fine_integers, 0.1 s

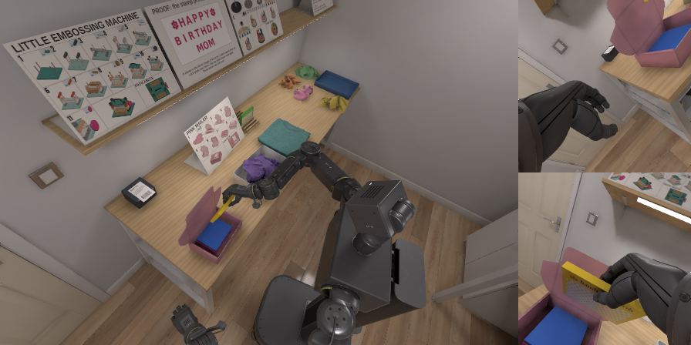R 541 -83 288, 35 32 -88, 94 -8 34, 9, tips 13 25 105, 19 47 106, 3 48 105, -10 47 102, -23 46 92. L 491 327 152, 19 -9 -98, -89 41 -21, 30, tips 12 -18 104, 18 -61 105, 3 -61 105, -11 -61 102, -23 -63 92. Base. Camera 310 414 1169, 15 -62 -77, -92 -37 12
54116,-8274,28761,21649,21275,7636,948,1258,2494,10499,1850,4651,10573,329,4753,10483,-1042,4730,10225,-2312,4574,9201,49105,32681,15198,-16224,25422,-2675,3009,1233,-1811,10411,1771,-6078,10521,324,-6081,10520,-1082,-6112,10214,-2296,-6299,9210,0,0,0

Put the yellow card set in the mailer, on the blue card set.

54102,-8283,28782,21648,21277,7635,0,1232,4082,10003,1725,3618,10171,321,4546,10383,-1038,4696,10286,-2244,4464,9160,49099,32674,15203,-16221,25416,-2668,3053,1244,-1783,10415,1766,-6130,10516,325,-6026,10586,-1086,-6143,10214,-2298,-6282,9211,574,1377,-137
